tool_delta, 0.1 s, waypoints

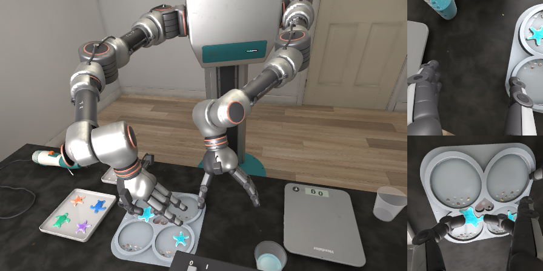R -175 528 422, 13 99 -3, 97 -14 -19, 30, tips 0 -26 129, 23 87 141, 0 22 130, -23 87 141. L 30 525 454, 14 89 -43, -98 20 8, 126, tips 0 75 145, 23 -74 147, 0 -74 147, -23 -74 147. Camera 565, -4 56 82, 100 7 0

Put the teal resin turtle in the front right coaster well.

R544490509500501498486t500503499i500505496m500497499r500505496 L500499500501500500500t500500500
